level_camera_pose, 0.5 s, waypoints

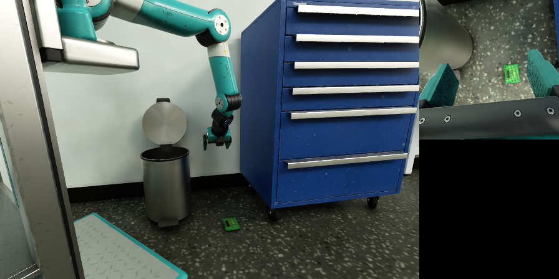R 23 233 898, -13 76 64, 98 0 19, 94. Camera 636, -1 22 97, 100 3 0
R506558475487576564598500519094

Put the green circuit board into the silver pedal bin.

R522572462489576564599500516094
